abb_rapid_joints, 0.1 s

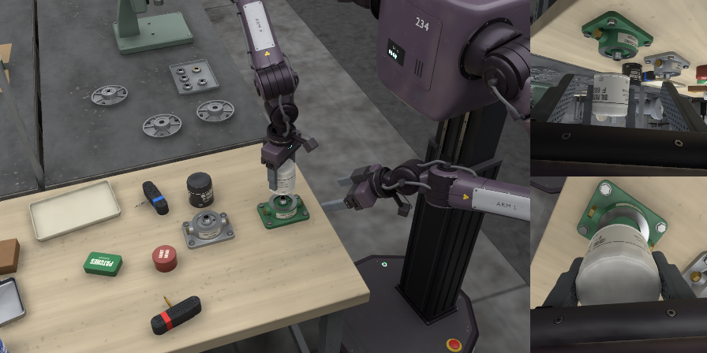R joints 92 35 -118 116 -65 -10 -131, 369 -129 921, 0 -1 -100, 87 49 0, 67. L joints -12 53 -55 131 1 -27 20, 291 -1 932, 46 -67 -59, 82 57 0, 88. Torso joints 831. Base. Camera 859 814 1859, -32 -68 -66, -89 45 -3
T_ROB_R: MoveAbsJ [91.7,35.1,-118.4,115.6,-64.7,-10.4,-131.2], vmax, fine, tool0;
T_ROB_R: g_MoveTo 67.3;
T_ROB_L: MoveAbsJ [-11.8,52.7,-55.0,131.2,1.1,-27.3,20.0], vmax, fine, tool0;
T_ROB_L: g_MoveTo 87.7;
Set_torso [830.7];
Set_base [0.0,0.0,0.0];

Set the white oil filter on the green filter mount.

T_ROB_R: MoveAbsJ [88.9,32.6,-119.4,112.5,-62.1,-12.2,-134.4], vmax, fine, tool0;
T_ROB_R: g_MoveTo 57.6;
T_ROB_L: MoveAbsJ [-11.8,52.6,-55.1,131.1,1.1,-27.3,20.0], vmax, fine, tool0;
Set_base [-0.1,0.0,0.0];
